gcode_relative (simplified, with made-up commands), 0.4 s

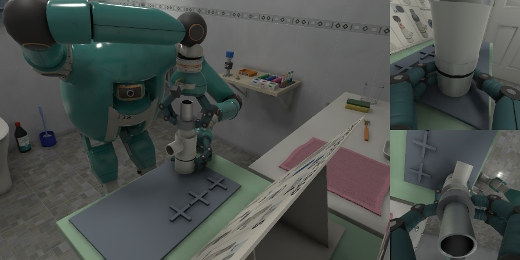R 480 -16 945, -2 1 -100, -83 -56 1, 43, tips 0 -30 130, 12 30 131, -12 30 131. L 477 -13 832, 53 -82 -20, -84 -54 1, 50, tips 0 34 145, 12 -33 146, -12 -34 146. Camera 966 -380 1254, -69 55 -47, 61 79 4

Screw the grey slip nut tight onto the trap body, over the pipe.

T1 G91 G1 X0.0 Y-0.5 Z-0.4 A-1.1 B0.7 C-35.6 S27.9
T2 G91 G1 X0.0 Y0.0 Z0.0 A0.0 B0.0 C0.0 S35.5
